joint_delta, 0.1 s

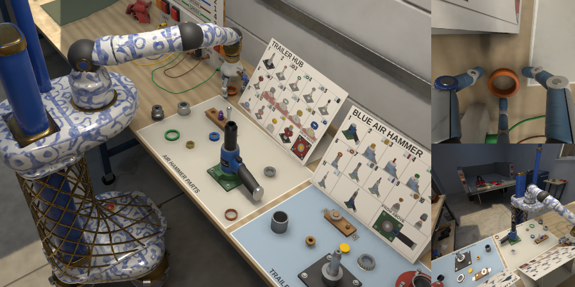R joints 31 79 53 70 115 -60 63, 634 -36 16, 1 0 -100, -83 56 0, 76, tips 0 -46 147, 40 23 147, -39 23 147. Torso joints 591. Base. Camera -378 -1334 1231, 43 60 -68, 81 -58 0

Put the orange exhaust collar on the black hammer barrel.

R500499500501500500500493t500506500i495497500m505497500 B500500500
